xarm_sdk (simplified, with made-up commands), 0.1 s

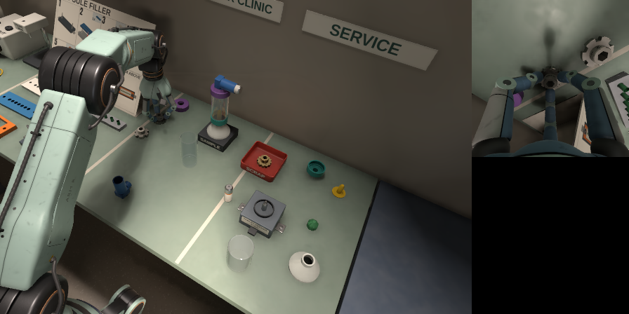R 531 310 847, 0 0 -100, -53 85 0, 28, tips 0 -22 146, 19 11 147, -19 11 147. Base. Camera 40 -324 1526, 56 36 -75, 61 -79 8
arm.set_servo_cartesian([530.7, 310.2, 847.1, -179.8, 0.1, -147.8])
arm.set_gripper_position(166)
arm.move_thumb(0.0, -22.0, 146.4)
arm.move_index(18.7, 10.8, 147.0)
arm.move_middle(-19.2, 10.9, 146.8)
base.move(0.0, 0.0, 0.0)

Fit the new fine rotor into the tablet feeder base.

arm.set_gripper_position(127)
arm.move_thumb(0.0, -18.7, 145.4)
arm.move_index(13.1, 7.3, 144.5)
arm.move_middle(-14.0, 8.3, 144.3)
base.move(0.1, -0.1, 0.0)
